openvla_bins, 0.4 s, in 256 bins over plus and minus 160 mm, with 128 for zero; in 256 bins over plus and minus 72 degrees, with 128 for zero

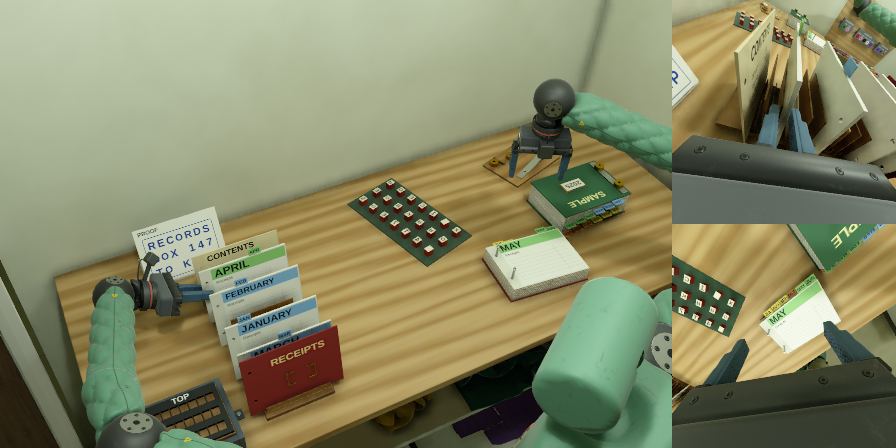R 473 -121 1740, 0 72 70, 100 6 -7, 102. L -296 156 1685, 88 0 47, 42 46 -78, 15. Base. Camera 1388, -1 -72 -70

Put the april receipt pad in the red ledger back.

128 128 128 128 128 128 237 128 128 128 128 128 128 0 128 128 128
